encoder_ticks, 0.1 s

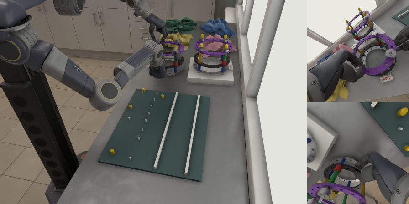R joints -4 53 -63 66 61 -63 153, 495 210 52, 12 94 -31, -4 -31 -95, 0, tips 15 39 123, 23 54 125, 6 53 126, -10 43 56, -22 42 51. L joints 85 98 -103 109 76 -41 30, 461 359 137, 0 0 -100, -100 4 0, 18, tips 20 -31 124, 24 -65 125, 5 -63 125, -10 -43 56, -22 -42 51. Torso joints 659. Base. Camera 548 -822 641, -9 78 -62, 100 8 -4
2003,2650,1331,2797,2739,1334,3784,0,15,39,123,23,54,125,6,53,126,-10,43,56,-22,42,51,3020,3168,877,3291,2909,1583,2391,18,20,-31,124,24,-65,125,5,-63,125,-10,-43,56,-22,-42,51,659,0,0,2048

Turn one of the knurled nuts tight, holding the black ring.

2000,2653,1332,2793,2741,1331,3783,0,16,64,112,22,45,121,4,28,107,-10,43,56,-22,42,51,3020,3167,875,3291,2910,1584,2388,24,19,-28,124,24,-69,125,5,-67,125,-11,-43,55,-21,-42,51,659,0,0,2048
